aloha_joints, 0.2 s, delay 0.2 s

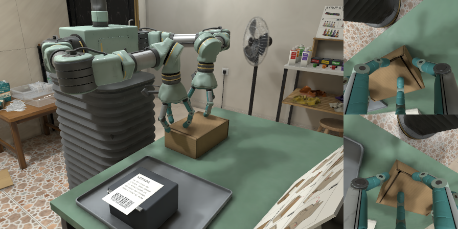R joints 91 29 -86 109 125 -108 27, 465 -76 87, 3 9 -100, 5 99 9, 55, tips 0 -37 147, 31 19 147, -29 17 146. L joints 94 30 -90 106 126 -103 16, 474 85 87, 2 -9 -100, 5 99 -9, 54, tips 0 37 147, 30 -19 146, -27 -17 146. Torso joints 291. Base. Camera 949 -736 454, -56 74 -38, 80 60 1
[1.641, 0.515, -1.573, 1.858, 2.199, -1.798, 0.282, 0.38, 0.000, 0.037, 0.147, 0.030, -0.019, 0.146, -0.027, -0.017, 0.146, 1.588, 0.500, -1.498, 1.899, 2.188, -1.878, 0.477, 0.39, 0.000, -0.037, 0.147, 0.031, 0.019, 0.147, -0.029, 0.017, 0.146, 0.291, 0.000, 0.000, 0.000]

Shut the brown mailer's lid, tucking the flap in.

[1.626, 0.505, -1.576, 1.833, 2.215, -1.810, 0.271, 0.39, 0.000, 0.036, 0.147, 0.031, -0.018, 0.146, -0.029, -0.017, 0.147, 1.566, 0.494, -1.491, 1.875, 2.201, -1.891, 0.464, 0.40, 0.000, -0.037, 0.147, 0.032, 0.019, 0.147, -0.032, 0.018, 0.147, 0.292, 0.000, 0.000, 0.000]
